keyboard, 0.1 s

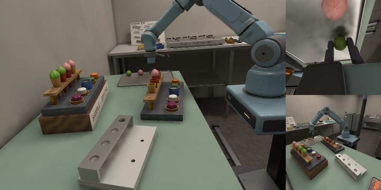R 30 300 1112, 0 100 0, 4 0 100, 31. Base. Camera 1186, -3 37 93, 100 8 0

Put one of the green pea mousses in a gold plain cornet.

> a1 r7 s4 x3
